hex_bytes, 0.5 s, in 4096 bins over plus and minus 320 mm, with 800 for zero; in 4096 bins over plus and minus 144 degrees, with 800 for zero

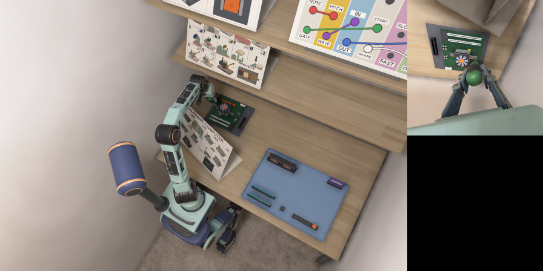R -269 1606 984, 8 97 21, -99 5 15, 31. Base. Camera 1800, -18 89 42, 98 19 0

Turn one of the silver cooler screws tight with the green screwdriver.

7FE8037AD7FB7FF7AAD2F800800800
